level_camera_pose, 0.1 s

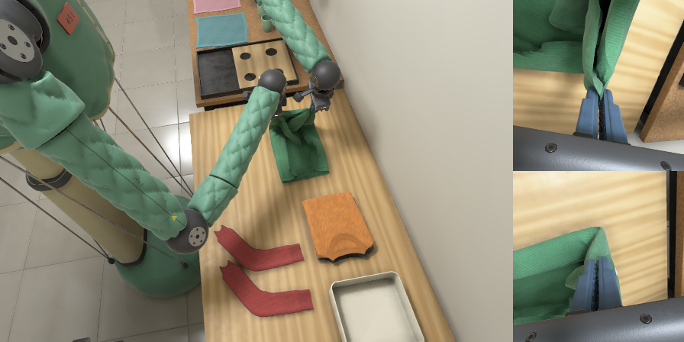R 0 925 863, -1 95 30, -15 -30 94, 4. L 148 926 888, -8 95 29, -17 -30 94, 4. Base. Camera 1073, -5 83 56, 100 6 0
R500731466499595530485470594004 L537732472492595529483470594004 B500500500

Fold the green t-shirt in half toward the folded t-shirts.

R500731463499595531486469594004 L538731470492595530483469594004
